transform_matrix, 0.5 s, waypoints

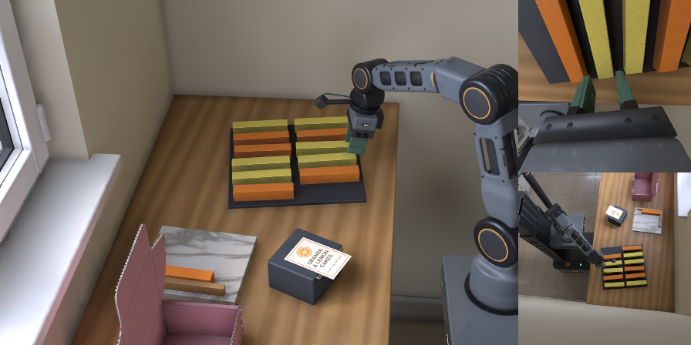R 384 -291 73, 19 3 -98, 13 -99 0, 35. Camera 388 1377 1292, 11 -78 -61, -99 -9 -6
matrix: 0.973 0.128 0.193 0.384 0.125 -0.992 0.029 -0.291 0.196 -0.004 -0.981 0.073; gripper: 0.035

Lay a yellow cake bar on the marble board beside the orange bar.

matrix: 0.975 0.130 0.180 0.393 0.128 -0.991 0.022 -0.291 0.181 0.002 -0.983 0.048
